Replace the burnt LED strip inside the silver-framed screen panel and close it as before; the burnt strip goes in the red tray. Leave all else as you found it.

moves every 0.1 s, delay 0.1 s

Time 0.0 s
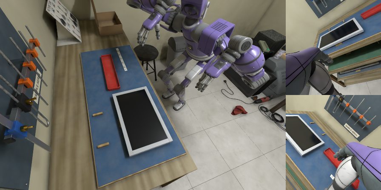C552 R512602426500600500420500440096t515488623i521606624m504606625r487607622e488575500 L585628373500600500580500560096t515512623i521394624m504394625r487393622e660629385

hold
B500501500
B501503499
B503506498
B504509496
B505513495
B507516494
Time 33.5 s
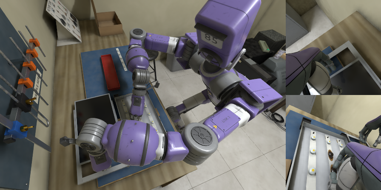C552 R499659335500600498482498402003t517533606i518558608m506544570r490540562e494605434 L459646286477584550475445580044t515483624i521424625m504424625r488423621e539597280

R500500500t500502499m500500497r500501498
hold
R500499499
R500497499
R500496499
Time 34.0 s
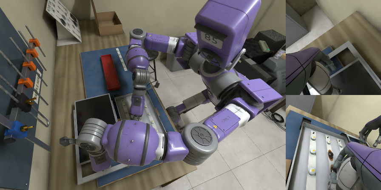C552 R499659335500600498482498402003t517533606i518559608m506544567r490541560e494605434 L459646286477584550475445580044t515483624i521424625m504424625r488423621e539597280

R500495500
R500494500
R500493500
R500494500
R500496500
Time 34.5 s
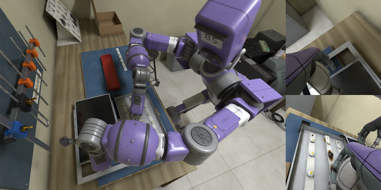C552 R499656335500600498482498402003t517533606i518559608m506544567r490541560e494604434 L459646286477584550475445580044t515483624i521424625m504424625r488423621e539597280

R500498500
hold
hold
R499494500
R499489501
R497483506499500500500
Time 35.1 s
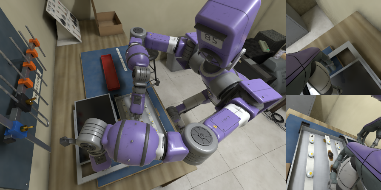C552 R499654335500600498482498402003t517533606i518559608m506544567r490541560e494603434 L459646286477584550475445580044t515483624i521424625m504424625r488423621e539597280

R494482513
R487486523
R481493534e513499533
R476499543500501500500e517504538
R473500548e521505542
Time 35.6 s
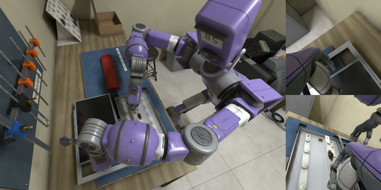C552 R494647344500600497482497402003t517533606i518559608m506544567r490541560e497601444 L459646286477584550475445580044t515483624i521424625m504424625r488423621e539597280

R472501550e522508538
R471500550i501496498m500501499r500501499e523506535
R472500551500501499500e522506529
R472500551e521504525
R472500551
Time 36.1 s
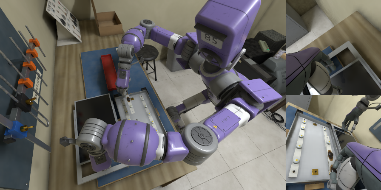C552 R480647366500600497481497402003t518533606i518558608m506544566r490542559e508604463 L459646286477584550475445580044t515483624i521424625m504424625r488423621e539597280

R472500550
R472500550501501500500
R472501551
R471500552
R472500550
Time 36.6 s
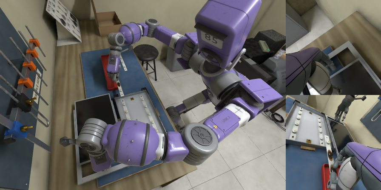C552 R463647395501600497479497402003t518533606i519558608m506544566r490542559e517607472 L459646286477584550475445580044t515483624i521424625m504424625r488423621e539597280

R473500548e501498501
R476501542501501501500
R481505534
R487510524
R493512512
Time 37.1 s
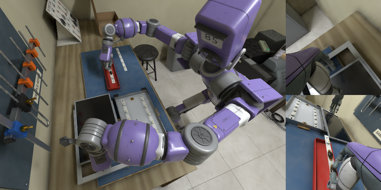C552 R449648418500600497479497402003t518533606i519558608m506544566r490542559e517607473 L459646286477584550475445580044t515483624i521424625m504424625r488423621e539597280

R497512504500500500500
R499508501
hold
hold
hold
R500503500
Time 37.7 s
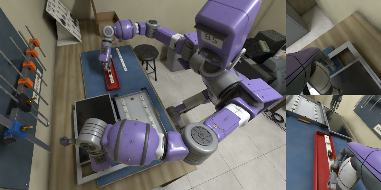C552 R447653422501600497479497402003t517533606i519558608m506544566r490542559e517609473 L459646286477584550475445580044t515483624i521424625m504424625r488423621e539597280

R501507500500501500500
R501512500
R501515500501502500500
R500514500
R500509500
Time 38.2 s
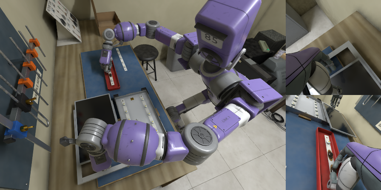C552 R447658422501600498477498403003t518533606i519558608m506544566r490542559e517610473 L459646286477584550475445580044t515483624i521424625m504424625r488423621e539597280

R500504500
hold
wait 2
Rt500501500i500498499
Rt501500500i500499500
Rt500499500i500501500
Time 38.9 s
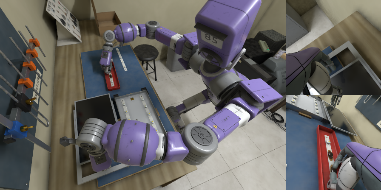C552 R447659422501600498477498403003t517533607i518558608m506544566r490542559e518610473 L459646286477584550475445580044t515483624i521424625m504424625r488423621e539597280

Rt500498500i500502500
Rt500497500i500503500
Rt500497500i500503500
Rt499497500i499505500m500499503r500499503
Rt500498500m500499505r500499505
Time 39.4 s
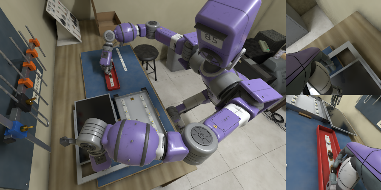C552 R447659422501600498477498403009t518529607i518562608m506544566r490542559e518610473 L459646286477584550475445580044t515483624i521424625m504424625r488423621e539597280

Rm500500506r500499505
Rm500500505r500499504
R500497500
R500493500
R500487501m500500501
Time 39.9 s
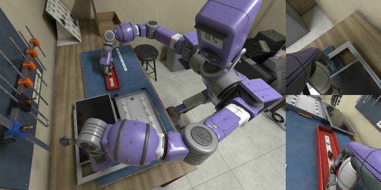C552 R447659422501600498477498403011t518528607i517566608m506543574r490540565e518610473 L459646286477584550475445580044t515483624i521424625m504424625r488423621e539597280

R501480502
R503480507
R507487514
R512494525500499500500
R517498535500498500500
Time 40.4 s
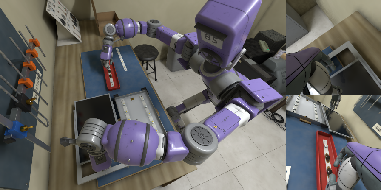C552 R449651426500600498477498403011t518528607i517566608m506543574r490540565e519609475 L459646286477584550475445580044t515483624i521424625m504424625r488423621e539597280

R521500543500498500500
R522500546500498500500
R521501546500498500500
R520502542500498500500
R517505535501498499500
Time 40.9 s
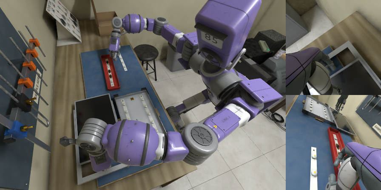C552 R459651449500600498480498402011t518528607i517566608m506543574r490540565e531608483 L459646286477584550475445580044t515483624i521424625m504424625r488423621e539597280

R512511525501498499500
R507515515
R504514508
R501510502500500500500
R500505500
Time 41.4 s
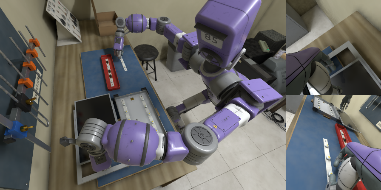C552 R464656459501600498482498402011t518528607i517566608m506543574r490540565e537608486 L459646286477584550475445580044t515483624i521424625m504424625r488423621e539597280

hold
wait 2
R500501500
R500503500
R500505500
R499506500
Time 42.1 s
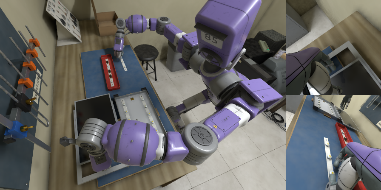C552 R464658459500600498482498402011t518528607i517566608m506543574r490540565e537609486 L459646286477584550475445580044t515483624i521424625m504424625r488423621e539597280

R499506500
R500506500
R500505500
R500505500
R500505500
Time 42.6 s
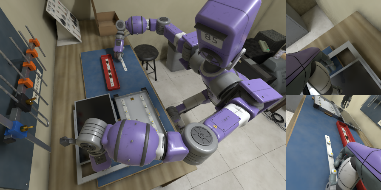C552 R463660459500600498482498402011t518528607i517565608m506543574r490540565e536609486 L459646286477584550475445580044t515483624i521424625m504424625r488423621e539597280

R500500500
Ri500501500
R500500500
hold
hold
hold
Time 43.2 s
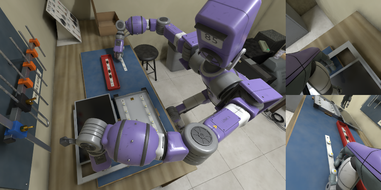C552 R463661459500600498482498402012t518528607i518566608m506543574r490540565e536609486 L459646286477584550475445580044t515483624i521424625m504424625r488423621e539597280

Rt500504500i500497500
Rt500505500i500495500
hold
Ri501495500
R500501500i501495500
Rt500502500i501495500
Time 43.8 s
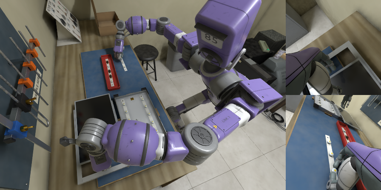C552 R463661459500600498482498402004t518533607i518560608m506543574r490540565e536609486 L459646286477584550475445580044t515483624i521424625m504424625r488423621e539597280

R500502500t500499500i500499500
Rt500501498i500498498m500500498r500500499
Rm500500497r500500497
Rt500503499i500497499m500500497
Rm500500497r500500497
Rm500500497r500500497
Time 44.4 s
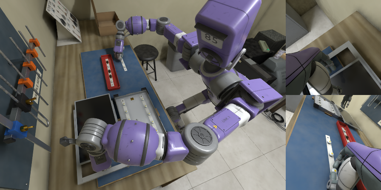C552 R463661459500600498482498402003t518533606i518559607m506543571r490540563e536609486 L459646286477584550475445580044t515483624i521424625m504424625r488423621e539597280

Rm500500497
R500500500
R500498500m500501498r500501499
R500495500
R500489500
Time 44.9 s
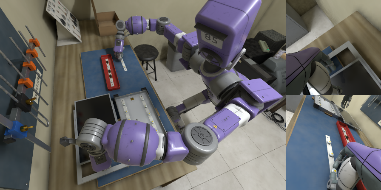C552 R463660459500600498482498402003t518533606i518559608m506544567r490541560e536609486 L459646286477584550475445580044t515483624i521424625m504424625r488423621e539597280

R500485500
R500486500
R500491500
hold
hold
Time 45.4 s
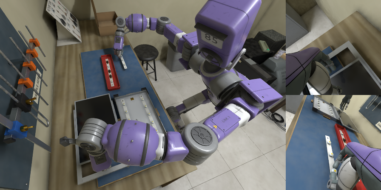C552 R463655459500600498482498402003t518533606i518559608m506545567r490541559e537608486 L459646286477584550475445580044t515483624i521424625m504424625r488423621e539597280

R500500500r500499500
hold
hold
Rr500499500
hold
hold
Rr500499499
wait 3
R500495500
R500490499
R501485496499500500500
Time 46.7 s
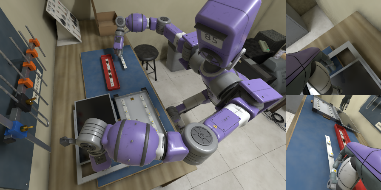C552 R463654459500600498482498402003t518533606i518559608m506545567r490539559e537608486 L459646286477584550475445580044t515483624i521424625m504424625r488423621e539597280

R502483492
R504487483
R507493473
R509498463
R512499455
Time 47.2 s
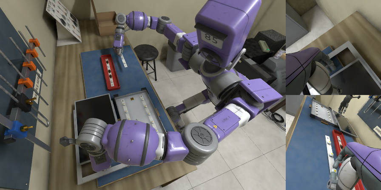C552 R465647452500600498482498402003t518533606i518559608m506545567r490539559e538608486 L459646286477584550475445580044t515483624i521424625m504424625r488423621e539597280

R513500450
R514500447499499500500
R513500447
R513500446
R513500447
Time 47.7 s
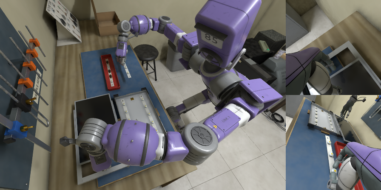C552 R472647429500600498483498402003t518533606i518559608m506545567r490539559e537608486 L459646286477584550475445580044t515483624i521424625m504424625r488423621e539597280

R514500446
R513500448
R513500448e476499488
R513499447e473499483
R514499446e471500481
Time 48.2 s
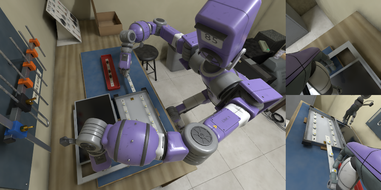C552 R480648399501600497483498401003t518533606i518559608m506545567r490539559e528609481 L459646286477584550475445580044t515483624i521424625m504424625r488423621e539597280

R514501448e469502476
R513500447e467500472
R513499447
R514500447
R514500448
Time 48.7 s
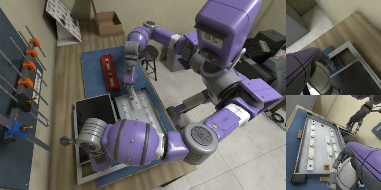C552 R488647371500600497483498401003t518533606i518559608m506545567r490539559e511609466 L459646286477584550475445580044t515483624i521424625m504424625r488423621e539597280

R513500449e471498457
R512499449e474496456
R511500453e479497458
R510502461e484499463
R508505469e489501471
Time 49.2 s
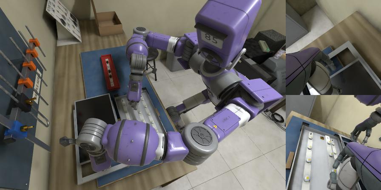C552 R496647344501600498483498401003t518533606i518559608m506545567r490539559e497608444 L459646286477584550475445580044t515483624i521424625m504424625r488423621e539597281

R505511481
R503517490
R501517496
R500512499
R500506500
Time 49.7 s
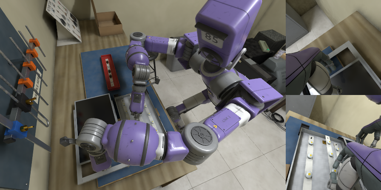C552 R499653335500600497483497402003t518533606i518559608m506545567r490539559e494611434 L459646286477584550475445580044t515483624i521424625m504424625r488423621e539597281

hold
hold
R500501500
R500502500500499500500
R500504500
R500505501
